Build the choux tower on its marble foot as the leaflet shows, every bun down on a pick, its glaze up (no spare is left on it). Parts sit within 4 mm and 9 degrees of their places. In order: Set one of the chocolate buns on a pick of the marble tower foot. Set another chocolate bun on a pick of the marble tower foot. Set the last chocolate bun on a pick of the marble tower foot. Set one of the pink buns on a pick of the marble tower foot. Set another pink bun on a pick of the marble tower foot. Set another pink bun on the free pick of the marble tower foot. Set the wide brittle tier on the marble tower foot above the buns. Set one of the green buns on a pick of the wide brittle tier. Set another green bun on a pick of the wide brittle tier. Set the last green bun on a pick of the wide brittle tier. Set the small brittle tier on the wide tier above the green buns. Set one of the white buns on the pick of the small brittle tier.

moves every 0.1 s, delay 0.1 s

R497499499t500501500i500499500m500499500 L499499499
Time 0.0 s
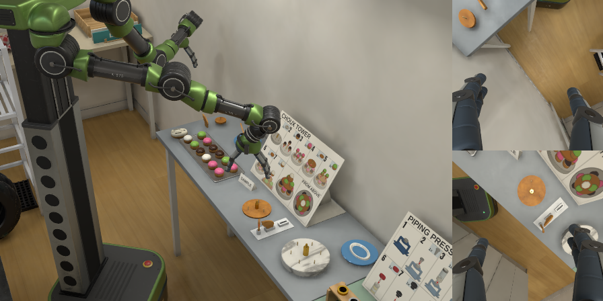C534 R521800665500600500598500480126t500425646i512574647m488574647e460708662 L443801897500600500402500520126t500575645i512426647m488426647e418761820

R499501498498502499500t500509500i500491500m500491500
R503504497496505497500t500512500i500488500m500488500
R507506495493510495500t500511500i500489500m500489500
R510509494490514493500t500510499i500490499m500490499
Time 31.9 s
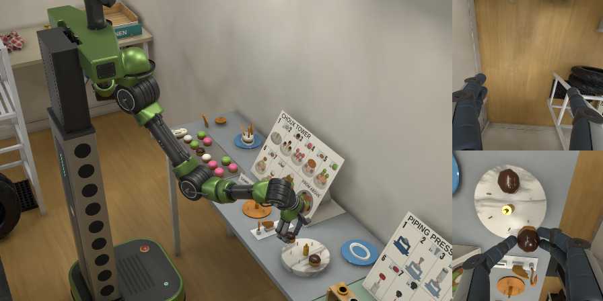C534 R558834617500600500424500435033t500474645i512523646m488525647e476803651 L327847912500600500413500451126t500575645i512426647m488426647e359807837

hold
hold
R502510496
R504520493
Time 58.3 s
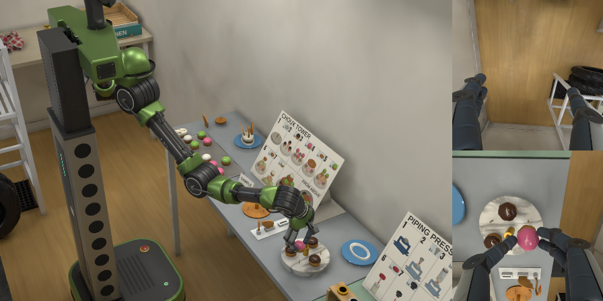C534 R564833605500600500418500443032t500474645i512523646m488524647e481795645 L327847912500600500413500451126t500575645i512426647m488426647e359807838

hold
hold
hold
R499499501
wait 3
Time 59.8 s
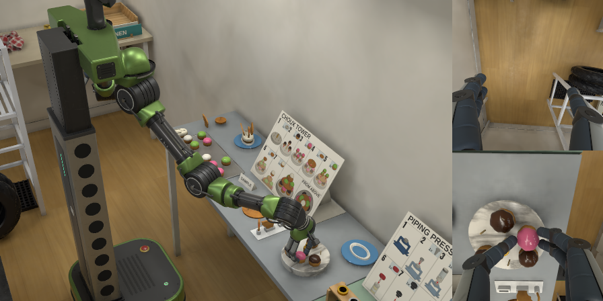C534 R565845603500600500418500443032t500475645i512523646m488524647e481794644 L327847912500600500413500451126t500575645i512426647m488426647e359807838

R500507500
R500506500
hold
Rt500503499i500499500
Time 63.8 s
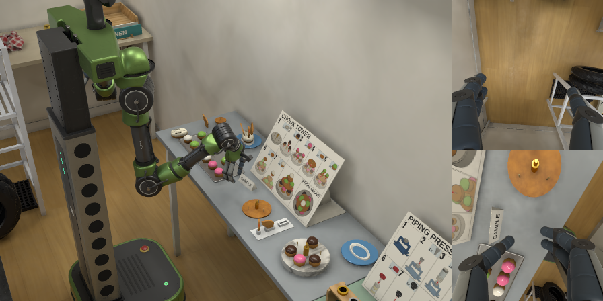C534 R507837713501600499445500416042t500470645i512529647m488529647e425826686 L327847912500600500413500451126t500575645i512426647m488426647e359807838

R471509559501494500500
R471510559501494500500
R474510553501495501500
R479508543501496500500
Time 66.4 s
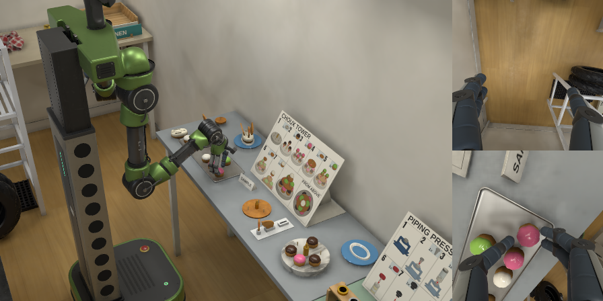C534 R493852741500600500454500411042t500470645i512529647m488529647e417826681 L327847912500600500413500451126t500575645i512426647m488426647e359807837

hold
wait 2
Rt500504500i500496500m500495500
Ri500495500m500494500
Rt500504500i500495500
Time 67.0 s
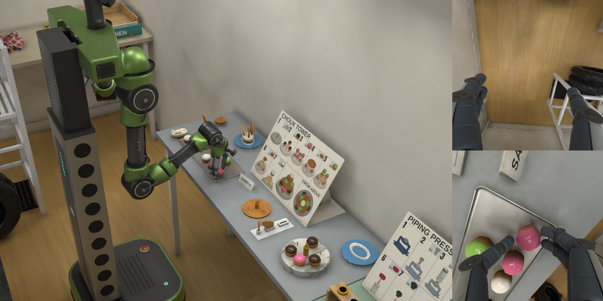C534 R493853741500600500454500411039t500471645i512528647m488527647e417826681 L327847912500600500413500451126t500575645i512426647m488426647e359807837

Rt500499500i500495500m500499499
Rt500502500i500499500m500497499
Rt500504499i500499499m500497499
R499498499
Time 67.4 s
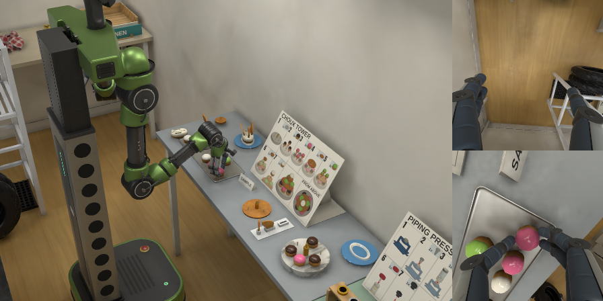C534 R493853741500600500454500411037t500471645i512525647m488525647e417826681 L327847912500600500413500451126t500575645i512426647m488426647e359807837

R499489499i500499499
R501478497i500498500
R509473486500503500500
R518474473500507500500
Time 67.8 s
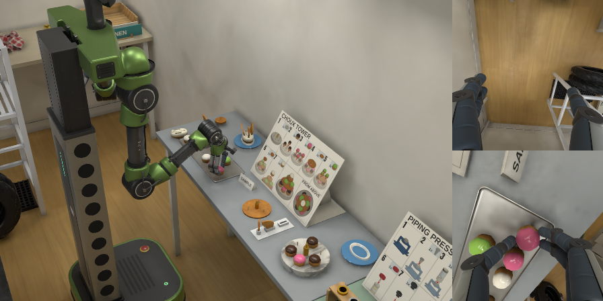C534 R494848741501600500454500411035t500473645i512525646m488525647e419826682 L327847912500600500413500451126t500575645i512426647m488426647e359807837

R527476460500511500500
R532478453500513500500
R535480449500513500500
R537483447500513500500
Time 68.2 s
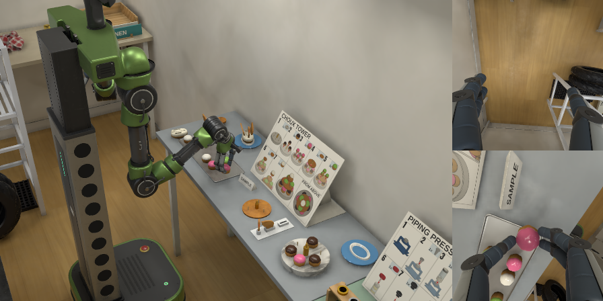C534 R503840727500600500442501418035t500473645i512525647m488525647e424826685 L327847912500600500413500451126t500575645i512426647m488426647e359807837

R538486447500514500500
R539488447499514500500
R540490447499514500500
R540491447499514500500
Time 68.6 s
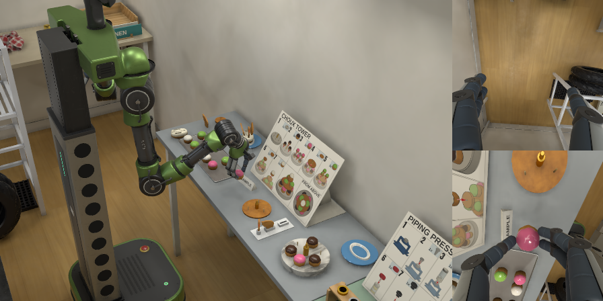C534 R517835709500600501429500429035t500473645i512525647m488525647e434826687 L327847912500600500413500451126t500575645i512426647m488426647e359807837

R540492447500514500500
R540492447500514500500
R540493447499514499500
R540493447499513499500
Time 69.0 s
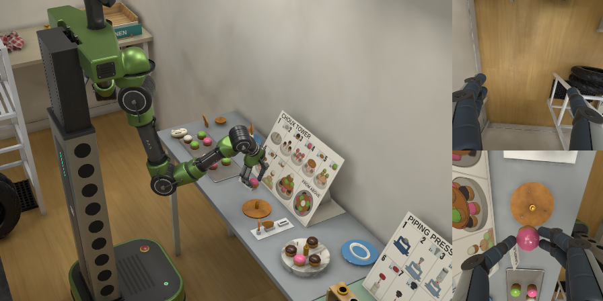C534 R532832690499600501418500443034t500473645i512525647m488525647e447823684 L327847912500600500413500451126t500575645i512426647m488426647e359807838

R539494447499513499500
R539494446500513500500
R538496446500514500500
R539496446500514500500
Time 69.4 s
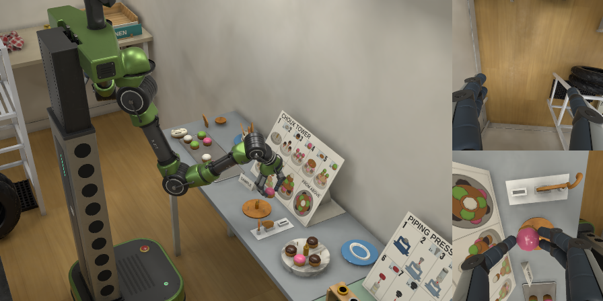C534 R547830672499600501410500457034t500474645i512525647m488525647e460819678 L327847912500600500413500451126t500575645i512426647m488426647e359807838

R538498446499514499500
R538499445499513499500
R536502445499513499500
R536503445500513499500
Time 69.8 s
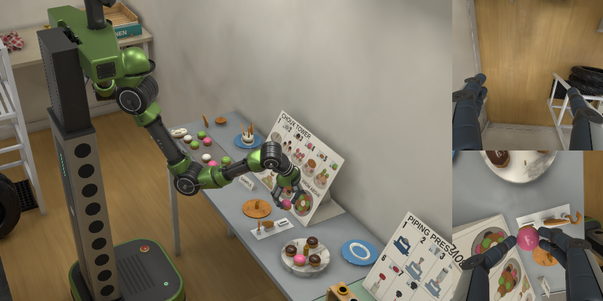C534 R561830652499600501404500473034t500474645i512524647m488525647e472812670 L327847912500600500413500451126t500575645i512426647m488426647e359807838

R536504445500514499500
R537503445499514499500i500498499m500497500
R536504445499513500500
R535505447499513499500
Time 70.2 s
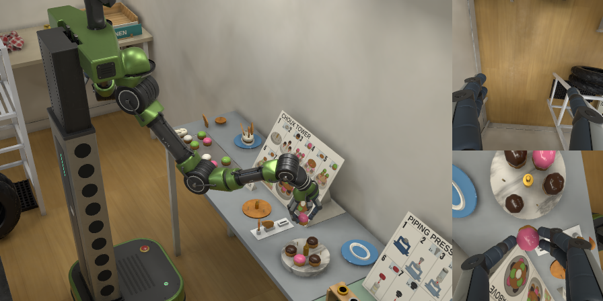C534 R574831633500600501401500489034t500474645i512524646m488524647e483801661 L327847912500600500413500451126t500575645i512426647m488426647e359807838

R529505455499511499500
R522504465499508499500
R512502480499505499500
R505501492
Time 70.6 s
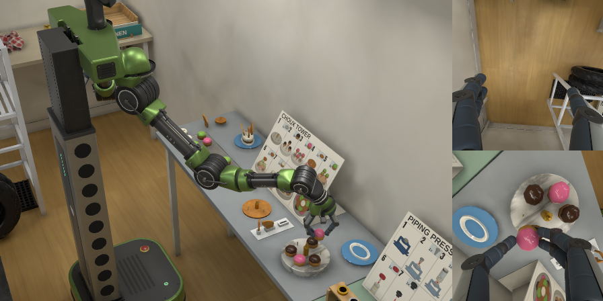C534 R584833618499600500400499502033t500474645i512524646m488524647e490791654 L327847912500600500413500451126t500575645i512426647m488426647e359807838

hold
hold
hold
hold
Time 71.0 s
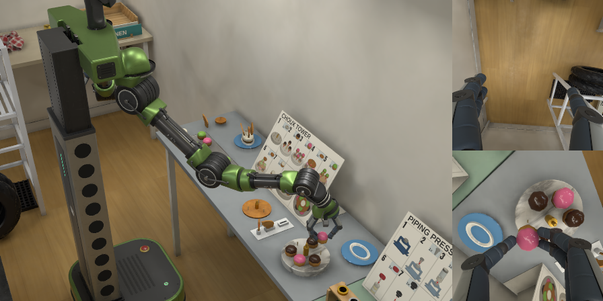C534 R585833617500600500400500503033t500474645i512524646m488524647e490791654 L327847912500600500413500451126t500575645i512426647m488426647e359807837

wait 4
R499499501
hold
hold
hold
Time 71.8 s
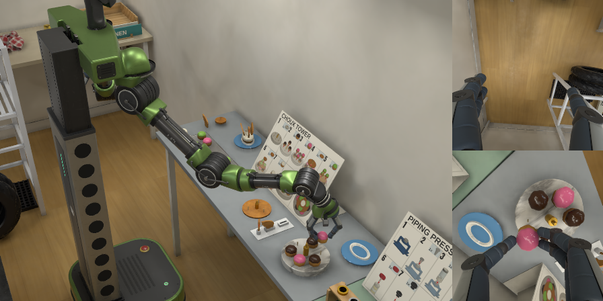C534 R585833617500600500400500503033t500474645i512524646m488524647e490791654 L327847912500600500413500451126t500575645i512426647m488426647e359807837

R498510494501502500500
R498519490501503500500
R497524490500503500500
R499521495
R499518498
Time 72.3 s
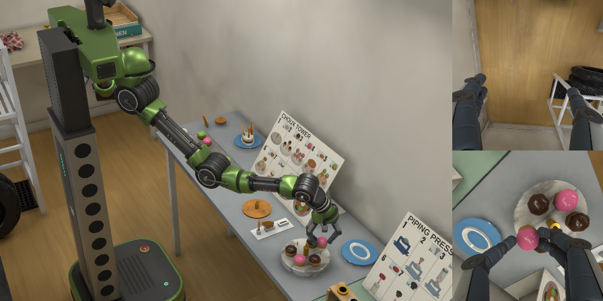C534 R585840614500600500400500506033t500474645i512524646m488524647e490791653 L327847912500600500413500451126t500575645i512426647m488426647e359807838

R499514500
R499511500
R499509500
R499507500
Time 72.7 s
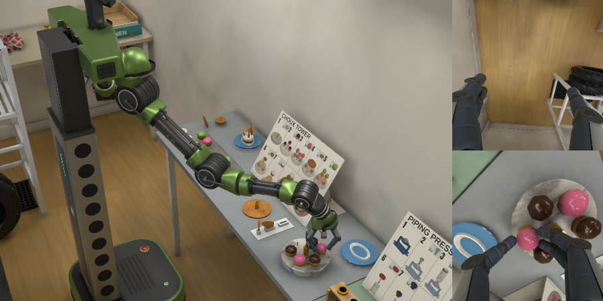C534 R585845614500600500400500506033t500474645i512524646m488524647e490792653 L327847912500600500413500451126t500575645i512426647m488426647e359807838

R499505500
R499503500
hold
hold
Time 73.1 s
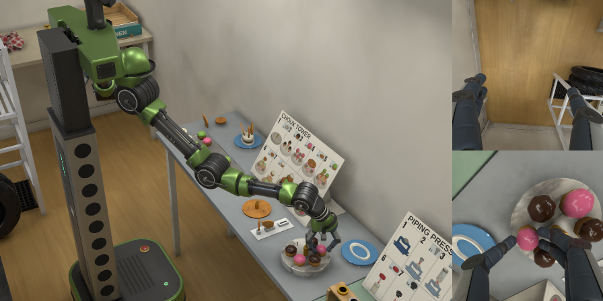C534 R585847614500600500400500506033t500474645i512523646m488524647e490792653 L327847912500600500413500451126t500575645i512426647m488426647e359807837

hold
Rt500501500m500499500
Rt500499500i500501500m500499500
Rt500498500i500502500m500502500
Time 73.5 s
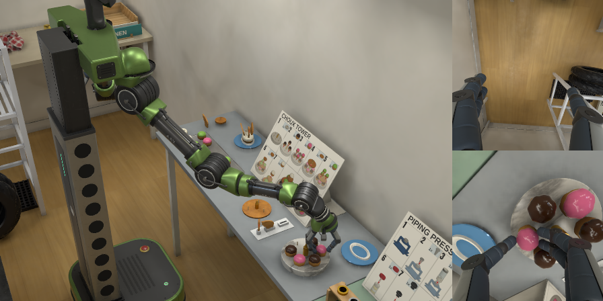C534 R585847614500600500400500506033t500473645i512523646m488524647e490792653 L327847912500600500413500451126t500575645i512426647m488426647e359807837

Rt500497500i500503500m500503500
Rt500497500i500504500m500504500
Rt500499500
hold
Ri500504501
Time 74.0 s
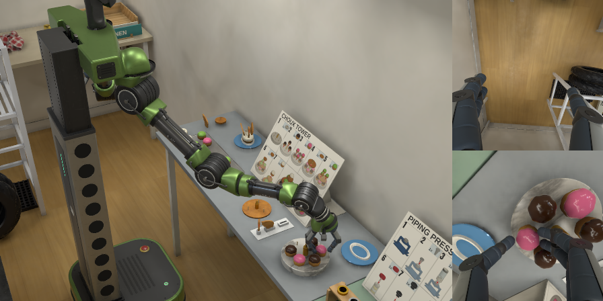C534 R585847614500600500400500506039t500470645i512524645m488528647e490792653 L327847912500600500413500451126t500575645i512426647m488426647e359807837

R499495500i500505501
R499486500
R496478507500498500500i500505501
R491474521500495500500i500501500m500502500
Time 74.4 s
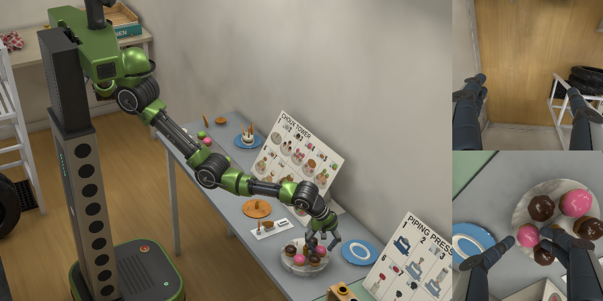C534 R585843615500600500400500506041t500471645i512529646m488528647e489792654 L327847912500600500413500451126t500575645i512426647m488426647e359807837

R483478537500491500500t500499500
R474482548501487500500
R467487554501485500500m500500499
R463490555501485500500
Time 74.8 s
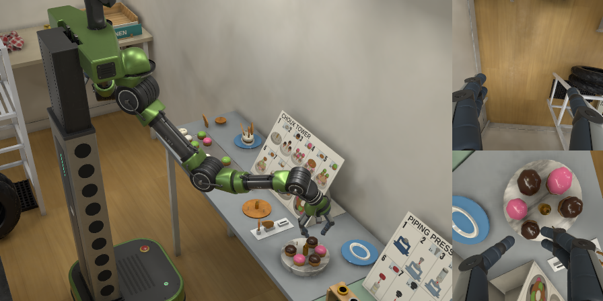C534 R577836630500600500400500492042t500470645i512529646m488530647e482802661 L327847912500600500413500451126t500575645i512426647m488426647e359807837

R462493556500485500500
R461495555500485501500
R460497556500484501500
R460498555501484501500
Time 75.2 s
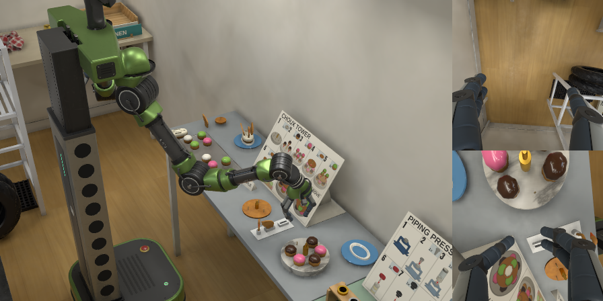C534 R563834650501600499404500473042t500470645i512529646m488529646e470813670 L327847912500600500413500451126t500575645i512426647m488426647e359807837

R460499555501484501500
R460500555501485501500
R460502555501485500500
R460503554501485500500
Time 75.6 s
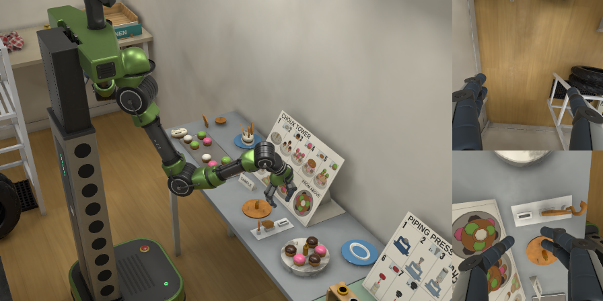C534 R548834670501600500410500456042t500470645i512529646m488529646e458819678 L327847912500600500413500451126t500575645i512426647m488426647e359807837

R460504554501484501500
R461504554500484501500
R461504554500484501500
R460504554501485500500
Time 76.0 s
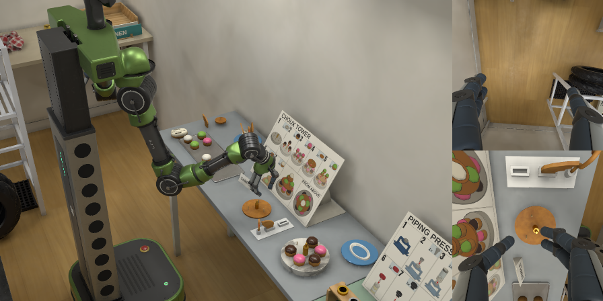C534 R534836690500600499421500439042t500470645i512529646m488529646e446824684 L327847912500600500413500451126t500575645i512426647m488426647e359807837

R460504554501485500500
R460504554501485500500
R460504554501484501500
R460504553501484501500
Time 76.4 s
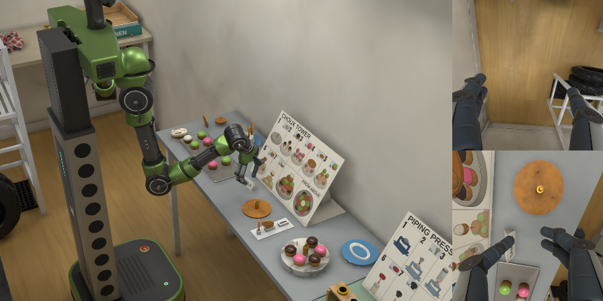C534 R519837709501600499434500425042t500470645i512529646m488529646e434826687 L327847912500600500413500451126t500575645i512426647m488426647e359807838

R460505553501484501500
R461505553501485500500
R461505554501485500500
R461504554501485500500
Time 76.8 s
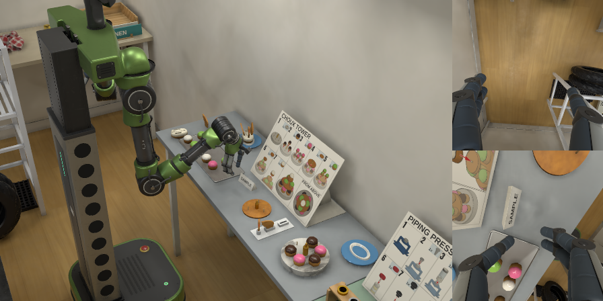C534 R505839729501600499449500414042t500470645i512529646m488529646e426826686 L327847912500600500413500451126t500575645i512426647m488426647e359807837

R460504554501484501500
R460505554501485501500
R464506549501486501500
R471506539501489500500
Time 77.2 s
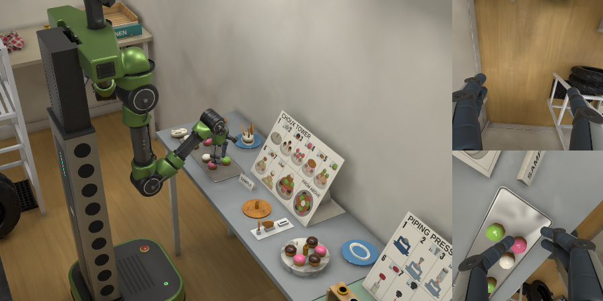C534 R491841748500600499466499406042t500470645i512529646m488529646e424826686 L327847912500600500413500451126t500575645i512426647m488426647e359807837

R481504526501492500500
R490502513
hold
hold
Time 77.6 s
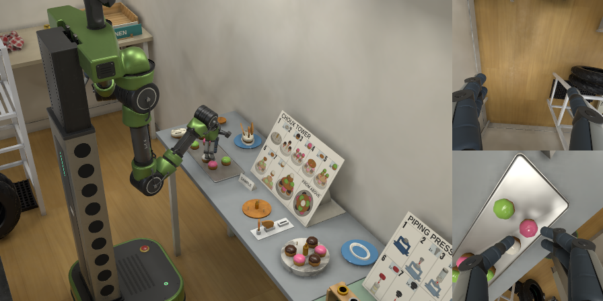C534 R486842755500600500473500404042t500470645i512529646m488529646e425826686 L327847912500600500413500451126t500575645i512426647m488426647e359807837

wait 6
R500500498
hold
hold
hold
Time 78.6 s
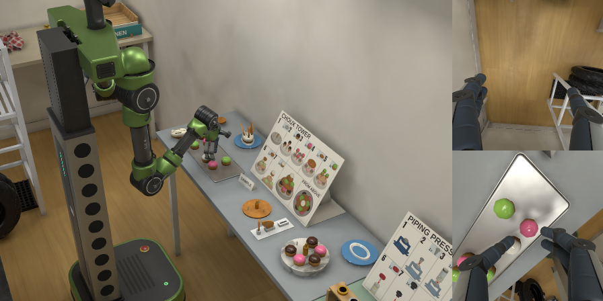C534 R486842755500600500473500404042t500470645i512529646m488529646e425826686 L327847912500600500413500451126t500575645i512426647m488426647e359807837

R499511498
R499521498
R499526497
R500522498
R500517499
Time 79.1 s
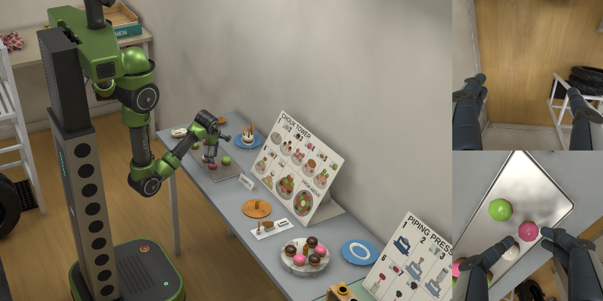C534 R486849754500600500473500404042t500470645i512529646m488529646e422826683 L327847912500600500413500451126t500575645i512426647m488426647e359807837

R500513499
R499508499
hold
hold
